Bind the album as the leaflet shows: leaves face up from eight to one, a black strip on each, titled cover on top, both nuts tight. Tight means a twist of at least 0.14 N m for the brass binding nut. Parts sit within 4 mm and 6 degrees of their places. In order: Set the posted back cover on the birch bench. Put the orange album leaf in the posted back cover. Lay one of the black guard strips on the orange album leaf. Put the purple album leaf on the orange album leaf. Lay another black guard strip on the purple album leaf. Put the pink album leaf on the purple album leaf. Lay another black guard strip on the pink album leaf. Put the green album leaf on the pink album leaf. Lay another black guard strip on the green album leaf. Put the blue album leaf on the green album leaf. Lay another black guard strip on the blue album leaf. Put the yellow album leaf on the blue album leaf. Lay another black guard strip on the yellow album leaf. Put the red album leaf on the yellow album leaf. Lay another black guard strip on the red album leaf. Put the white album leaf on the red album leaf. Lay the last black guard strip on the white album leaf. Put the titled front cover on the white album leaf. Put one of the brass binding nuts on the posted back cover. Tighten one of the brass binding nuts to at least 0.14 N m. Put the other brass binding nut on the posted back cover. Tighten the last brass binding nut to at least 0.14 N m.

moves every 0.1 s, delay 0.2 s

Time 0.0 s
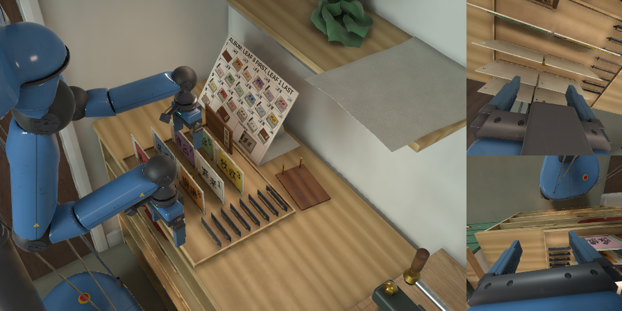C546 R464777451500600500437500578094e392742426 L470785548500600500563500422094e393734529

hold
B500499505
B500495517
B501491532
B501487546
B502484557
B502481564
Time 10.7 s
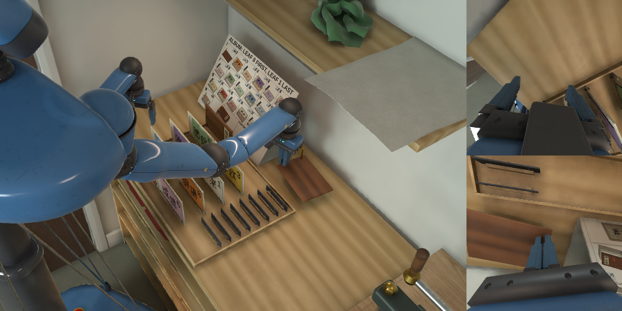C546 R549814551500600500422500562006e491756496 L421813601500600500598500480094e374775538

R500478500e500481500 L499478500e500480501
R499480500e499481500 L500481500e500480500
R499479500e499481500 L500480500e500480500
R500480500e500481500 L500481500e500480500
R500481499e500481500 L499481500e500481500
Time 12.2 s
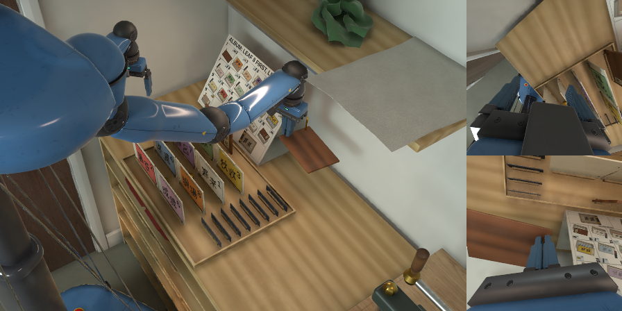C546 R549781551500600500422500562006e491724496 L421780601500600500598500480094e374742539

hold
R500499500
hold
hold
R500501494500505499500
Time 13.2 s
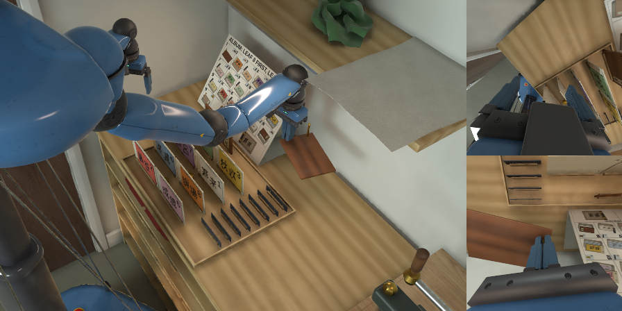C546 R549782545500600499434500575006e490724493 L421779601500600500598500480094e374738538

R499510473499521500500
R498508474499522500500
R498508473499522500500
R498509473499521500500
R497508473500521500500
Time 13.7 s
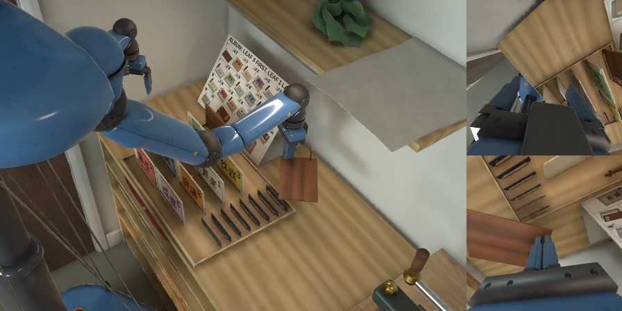C546 R549788530499600499471500596006e486733484 L421779601500600500598500480094e374738538

R496508473500521500500
R496508472499521500500
R496507473499521500500
R496507473499522500500
R495507472499522501500
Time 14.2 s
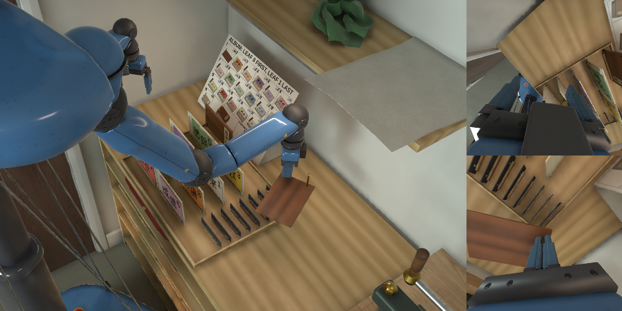C546 R547793515498600500512501599006e481740474 L421779601500600500598500480094e374738538

R495507472499521501500
R495507472499521500500
R495507472499521500500
R494506472499521500500
R494506473499522500500
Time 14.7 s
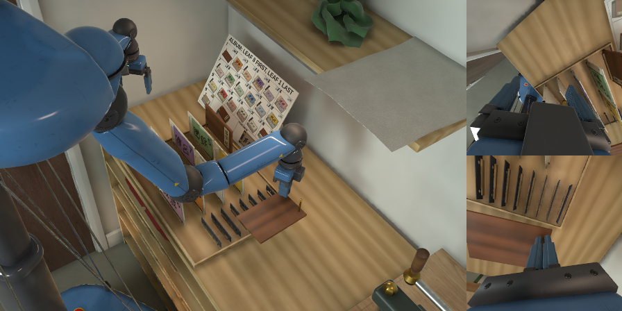C546 R544797499498600500552501585006e475746465 L421779601500600500598500480094e374738538

R494506473499522500500
R493506473499521500500
R493506472499521500500
R494506472499521500500
R493505473499521500500
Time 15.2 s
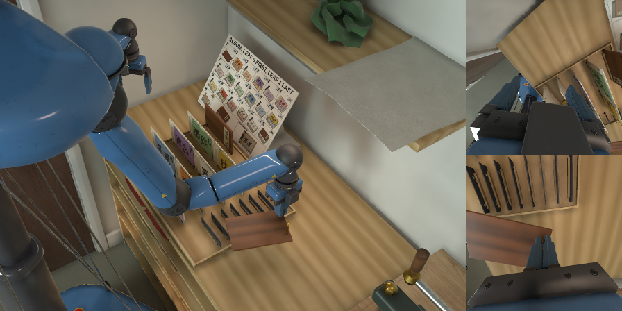C546 R541801484498600500583502556006e468750458 L421779601500600500598500480094e374738538

R492505473499521500500
R493506473499521500500
R493506474500522500500
R492505474500522500500
R492505474499521500500
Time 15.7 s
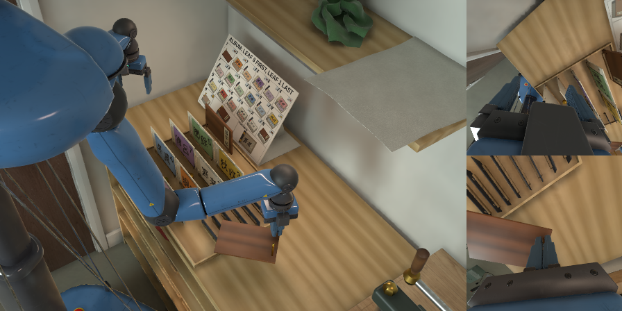C546 R537805469498600500598501518006e460753452 L421779601500600500598500480094e374738538

R492506474499521501500
R492506474499521500500
R492505474499521500500
R492505475500521500500
R492506475500522500500
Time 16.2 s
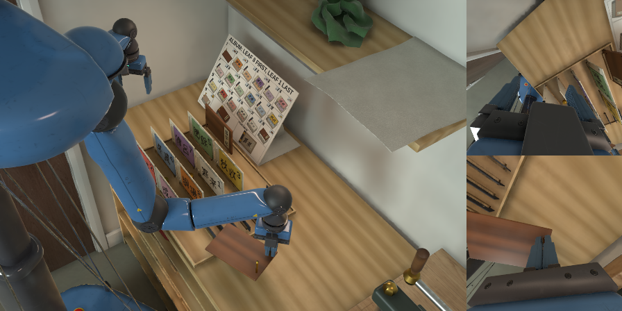C546 R532808454499600500597501476006e454754448 L421779601500600500598500480094e374738538

R492506475499522500500
R492506475499521500500
R491507476500521500500
R492507477500521500500
R492508477499521500500
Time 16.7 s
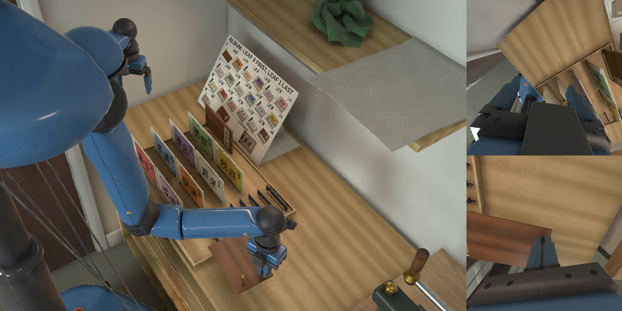C546 R528812440500600500578500438006e449755446 L421779601500600500598500480094e374738538

R491509477499521500500
R491512477500522500500
R492514479500521500500
R494518485500514500500
R496521492500508500500
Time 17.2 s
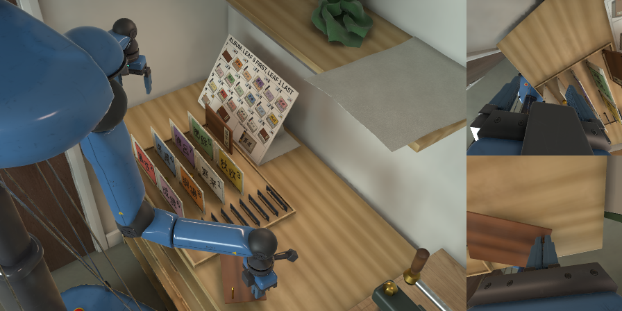C546 R523818428500600500546500411006e445755445 L421779601500600500598500480094e374738538

R498517497500504500500
R499510499
R500503500 L499500500
hold
hold
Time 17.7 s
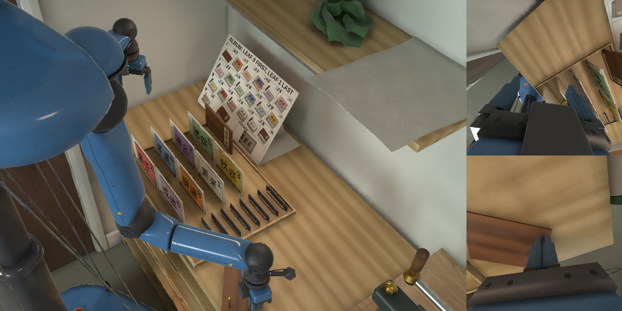C546 R522827424501600500535500406006e445755445 L421779601500600500598500480094e374738538

hold
R500500500501500500524
hold
hold
hold
hold
